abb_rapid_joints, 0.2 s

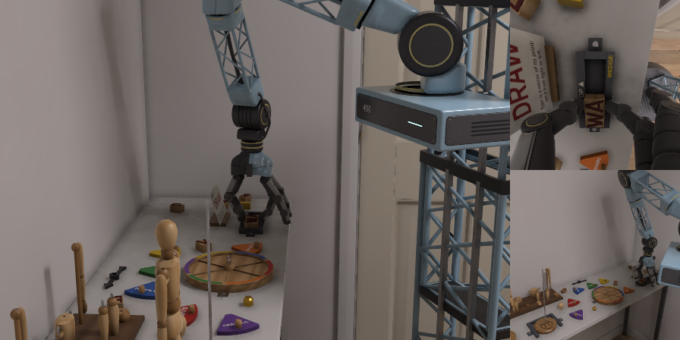R joints 28 61 -31 123 92 27 69, 327 -414 39, 0 0 -100, -90 44 0, 34, tips 0 -31 176, 30 95 176, 0 27 178, -30 95 176. Torso joints 700. Camera 947 1395 647, -32 -92 -25, -94 33 -1
MoveAbsJ [28.5,61.4,-31.4,123.4,91.7,27.0,69.2], vmax, fine, tool0;
g_MoveTo 34.4;
Set_thumb [0.0,-30.9,175.9];
Set_index [30.3,95.0,176.1];
Set_middle [0.0,26.8,177.7];
Set_ring [-30.3,95.4,176.2];
Set_torso [700.0];

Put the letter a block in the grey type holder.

MoveAbsJ [28.5,61.4,-31.4,123.4,91.9,26.9,69.0], vmax, fine, tool0;
g_MoveTo 47.0;
Set_thumb [0.0,-36.9,175.9];
Set_index [30.3,110.0,168.1];
Set_middle [0.0,34.8,178.7];
Set_ring [-30.3,110.4,168.2];
